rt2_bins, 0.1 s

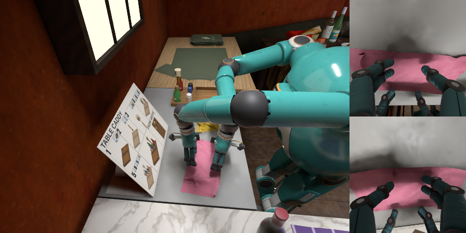R 403 144 35, 15 1 -99, 12 99 3, 56, tips 0 -37 145, 12 36 146, -12 36 146. L 497 129 36, -18 3 -98, -12 -99 -1, 56, tips 0 37 145, 12 -36 147, -12 -36 147. Base. Camera 484 718 711, 11 -78 -61, -99 -11 -4

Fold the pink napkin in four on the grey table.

0 128 128 126 128 128 128 142 128 128 128 128 128 128 128 128 128 128 129 126 128 128 128 142 128 128 128 128 128 128 128 128 128 128 128 128
